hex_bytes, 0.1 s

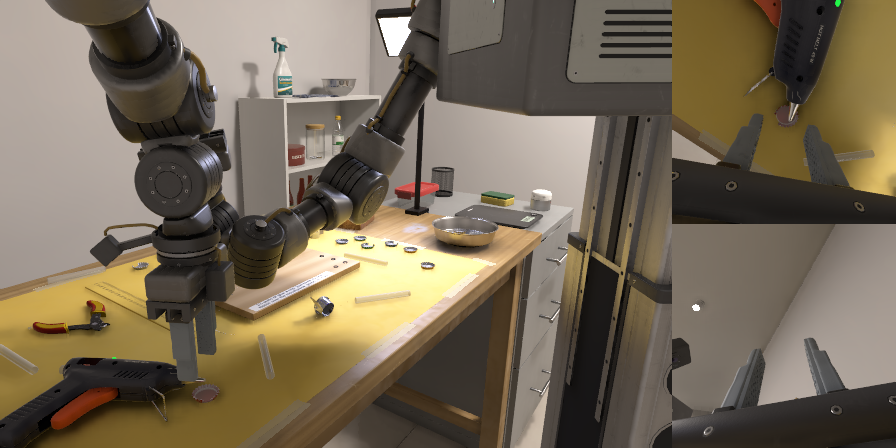R -215 2 639, -14 -97 -18, -97 17 -17, 43. L -160 301 495, 0 100 0, 13 0 99, 45. Base. Camera 357, 0 28 96, 100 0 0

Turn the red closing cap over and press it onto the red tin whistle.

80E7F57FA81680D7FF9BB7F78028037FF80980F986800800800
